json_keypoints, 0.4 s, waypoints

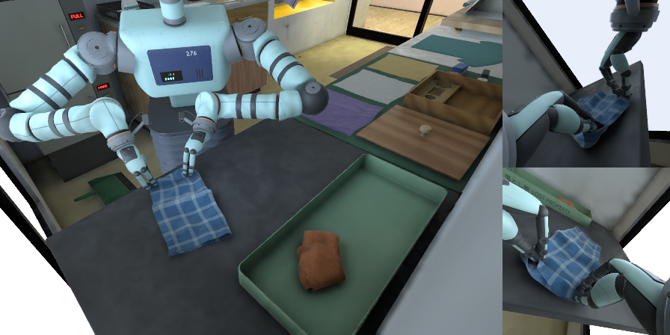R 473 -119 797, -1 24 -97, 98 19 3, 0, tips 13 32 105, 18 44 106, 4 44 105. L 455 -23 804, 32 -34 -88, -90 19 -40, 0, tips 14 -36 105, 18 -44 106, 3 -38 105. Base. Camera 1064 33 1310, -75 15 -65, 21 98 -1
{"right": {"points": [474.8, -147.8, 913.0, 463.3, -120.4, 796.3, 483.0, -116.6, 797.0], "thumb": [13.0, 31.8, 104.9], "index": [18.4, 43.6, 105.7], "middle": [3.7, 43.7, 104.5]}, "left": {"points": [416.5, 17.1, 910.4, 446.2, -21.4, 800.3, 464.1, -25.3, 808.3], "thumb": [13.9, -36.3, 105.4], "index": [17.5, -43.6, 105.9], "middle": [2.7, -37.8, 105.5]}, "base": [0.0, 0.0, 0.000]}

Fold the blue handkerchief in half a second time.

{"right": {"points": [476.2, -147.3, 911.5, 464.7, -119.8, 794.9, 484.4, -116.1, 795.5], "thumb": [14.1, 43.4, 101.0], "index": [17.5, 36.7, 103.2], "middle": [3.8, 42.1, 104.2]}, "left": {"points": [416.5, 18.2, 909.5, 447.5, -20.4, 799.7, 465.3, -24.3, 807.9], "thumb": [13.5, -49.1, 101.0], "index": [16.7, -33.9, 102.0], "middle": [4.0, -34.5, 102.9]}, "base": [-0.1, 0.1, 0.000]}
